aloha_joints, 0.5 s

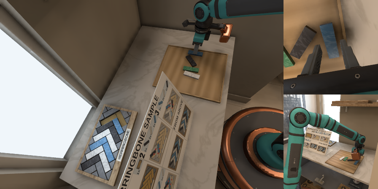R joints 42 8 111 0 62 148, 528 -423 46, 0 0 -100, -17 -98 0, 37. Base. Camera 623 198 649, 22 -43 -88, -97 -21 -14
[0.736, 0.133, 1.932, 0.002, 1.078, 2.579, 0.34, 0.000, 0.000, 0.000]

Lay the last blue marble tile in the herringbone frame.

[0.735, 0.134, 1.936, -0.001, 1.074, 2.583, 0.34, 0.000, 0.000, 0.000]
